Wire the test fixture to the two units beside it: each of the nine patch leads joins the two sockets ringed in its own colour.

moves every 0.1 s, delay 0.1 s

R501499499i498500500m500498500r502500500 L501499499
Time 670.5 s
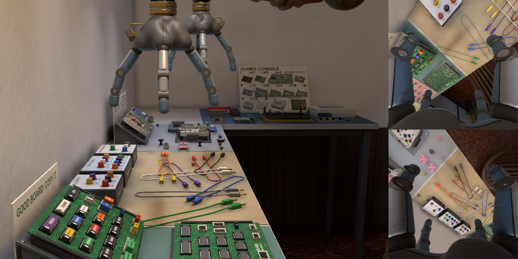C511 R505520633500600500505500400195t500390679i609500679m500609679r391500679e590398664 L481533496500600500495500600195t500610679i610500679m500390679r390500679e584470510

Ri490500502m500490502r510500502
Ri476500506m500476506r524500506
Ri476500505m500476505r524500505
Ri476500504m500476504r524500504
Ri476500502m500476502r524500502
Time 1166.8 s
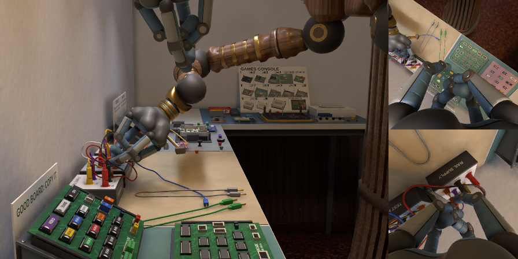C511 R445577531428563471442422475000t500521650i514501676m500476605r487501675e503519655 L494509451521593531597485479000t500480649i520500679m500524607r480500679e576452389

R501502501 Lt500494491
hold
Lt500494493
hold
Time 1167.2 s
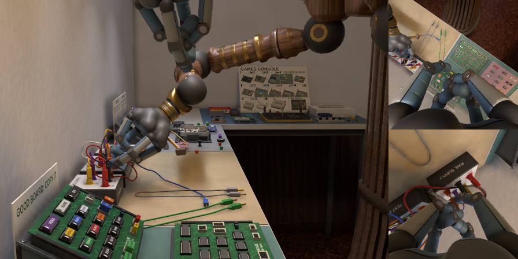C511 R446577531427563471442422475000t500521650i514502676m500476605r487501675e503520655 L494509451521593531597485479000t500480647i520500679m500524606r480500679e576452389

Lt500494494
R500504501 Lt500494495
R500507501e500502498 Lt500495495
R501509501e500503497
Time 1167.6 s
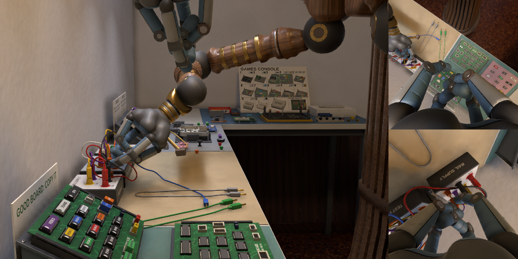C511 R446578531428563471442422475000t500521650i514502676m500476605r487502675e503520655 L494509451521593531597485479000t500480650i520500679m500524606r480500679e576452389

R500509501e500504497
R500509501 Lt500494492
R500507501 Lt500494491
R501506501
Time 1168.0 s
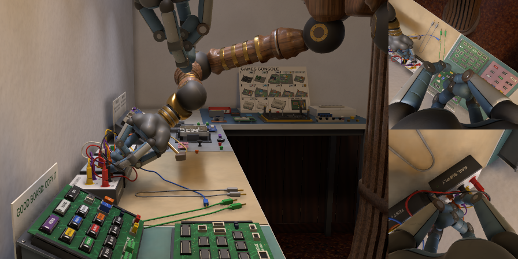C511 R446581531427563471443422475000t500521650i514503675m500476605r487502675e503521654 L494509451521593531597485479000t500480649i520500679m500524607r480500679e575452389

R501506501 Lt500494493
hold
Lt500494494
R499503501 Lt500494495
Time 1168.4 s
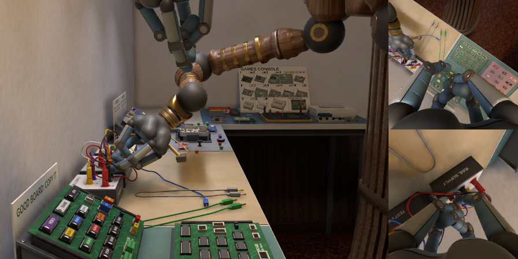C511 R446582531427562471443422475000t500521649i513505675m500476605r487504675e503522654 L494509451521593531597485479000t500480648i520500679m500524606r480500679e575452389

R500502501
Lt500495495
Lt500494494
R500502501t500507488 Lt500494492
Rt500509486 Lt500494491
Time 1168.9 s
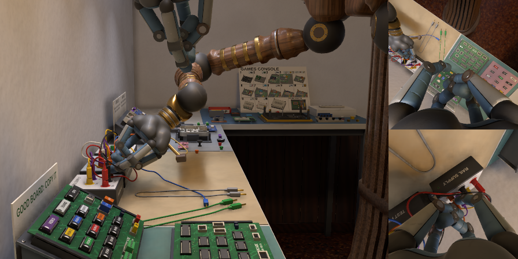C511 R446582531427562471443422475000t500521650i513504675m500476605r487504675e503522654 L494509451521593531597485479000t500480650i520500679m500524607r480500679e575452389

Ri510500500r490500500
Rt500507489
Rt500505492 Lt500494494
Rt500505494i509499501r491499501
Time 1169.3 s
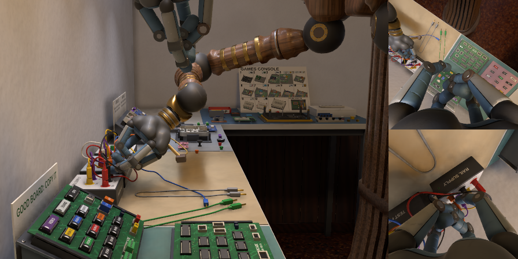C511 R446582531428563472442422475000t500522645i520504675m500476605r481504674e503522654 L494509451521593531597485479000t500480648i520500679m500524606r480500679e576452389

R501498501t500505495i501498502r498498502 Lt500494495
Rt500505496i497497503r502497503 Lt500495495
Rt500505496i494497501r505497502
Rt500505496i496498502r503498502
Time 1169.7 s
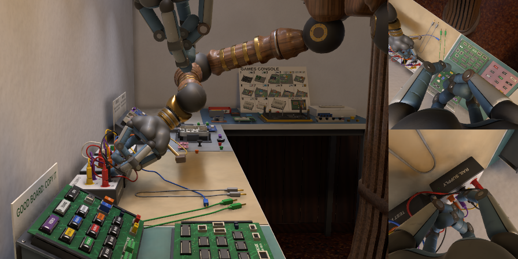C511 R446582531428563472442422475000t500521648i523502678m500475605r478502677e503522654 L494509451521593531597485479000t500480650i520500679m500524607r480500679e576452389

Rt500509488 Lt500494492
Rt500512482 Lt500494491
Rt500514479
Rt500508487 Lt500494493
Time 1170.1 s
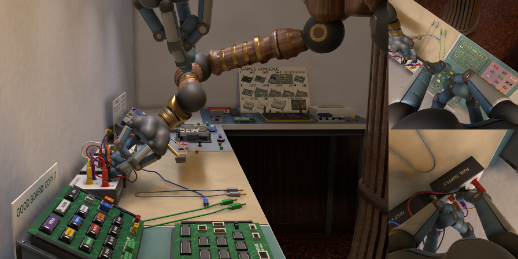C511 R445582531428563472442422475000t500523645i520501679m500476605r480501678e503522654 L494509451521593531597485479000t500480647i520500679m500524607r480500679e576452389

Rt500505493m500498507r500499501
R501498501500500499500t500504495 Lt500494494
R500492501501499497500t500504496 Lt500494495
R499485501502497494500t500504496m500499508
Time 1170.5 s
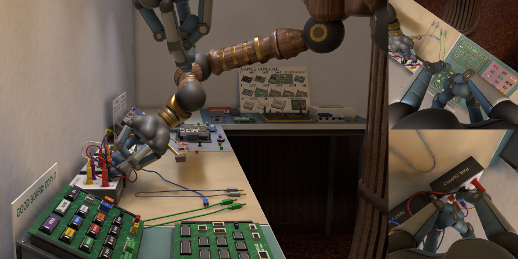C511 R445581531429564472441424474000t500521647i520501679m500476605r480500679e503520654 L494509451521593531597485479000t500480649i520500679m500525606r480500679e576452389

R499484501504495491500t500505496m500499508 Lt500495495
R498486500505493488500t500505496e491462496 Lt500494494
R497488500506493486500e491461494 Lt500494492
R496489500507492486500m500499508 Lt500494491
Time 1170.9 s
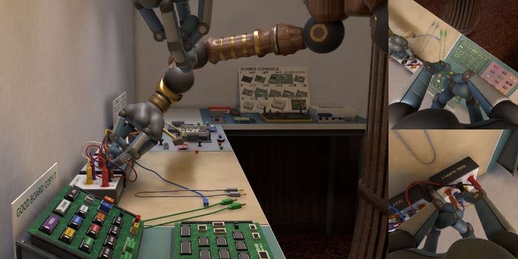C511 R445576531443577471432437464000t500520650i520501679m500476605r480499679e500506654 L494509451521593531597485479000t500480650i520500679m500524607r480500679e576452389

R497492499507492486500t500506492
R497493499507493487500t500506491
R498494500506495490500t500506492 Lt500494494
R499496500504496493500t500505493
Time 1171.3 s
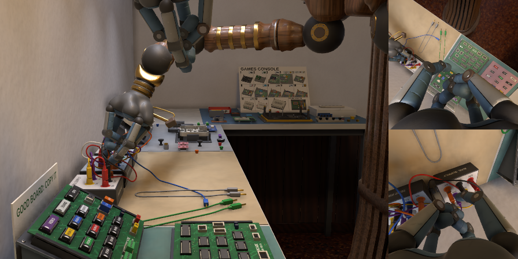C511 R444573531461589475426454451000t500521647i520501679m500476605r480499679e497496649 L494509451521593531597485479000t500480648i520500679m500524606r480500679e576452389

R500498500502497496500t500505494 Lt500494495
R500499501t500505495 Lt500495495
hold
R501499501t500505496
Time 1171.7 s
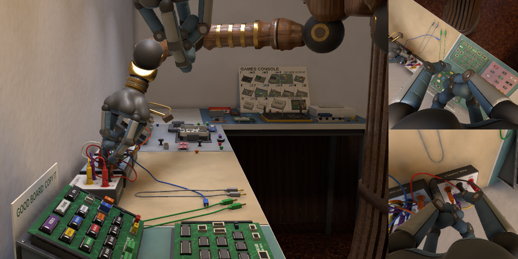C511 R444573531465590475426457448000t500521649i520501679m500475605r480499679e497495648 L494509451521593531597485479000t500480650i520500679m500524607r480500679e576452389

Lt500494492
Lt500494491
Rt500506492i490499499r510501499
Rt500506491i480499488r520501488 Lt500494493
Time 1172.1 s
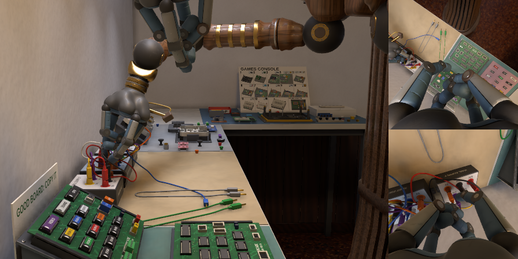C511 R444573530465590475426457448000t500520649i519500679m500476605r481499679e497495648 L494509451521593531597485479000t500480647i520500679m500524607r480500679e576452389

Ri480500488r520501488
Rt500505493i480500487r520501487 Lt500494494
Ri481500487r519502487 Lt500494495
Rt500505495r519502487
